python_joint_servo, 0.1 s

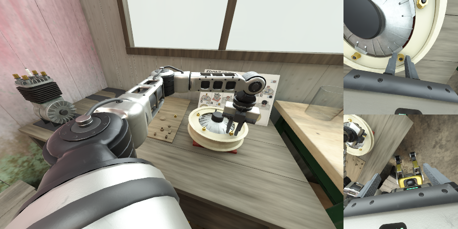R joints 163 -9 -133 54 -7 108 -135, 340 25 488, 0 0 -100, 0 -100 0, 110. L joints 90 49 -87 91 90 -92 73, 489 259 117, 0 0 -100, 53 -85 0, 21. Torso joints 361. Base. Head 60 35. Camera 85 76 452, 42 71 -57, 86 -51 0
right.servo_j([2.842, -0.151, -2.322, 0.943, -0.124, 1.882, -2.356])
right.gripper.move(0.110)
left.servo_j([1.564, 0.860, -1.524, 1.586, 1.562, -1.610, 1.279])
left.gripper.move(0.021)
torso.move(0.361)
base.move(0.000, 0.000, 0.000)
head.move(1.040, 0.602)

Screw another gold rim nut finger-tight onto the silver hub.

left.servo_j([1.563, 0.856, -1.522, 1.582, 1.562, -1.615, 1.332])
head.move(1.038, 0.601)
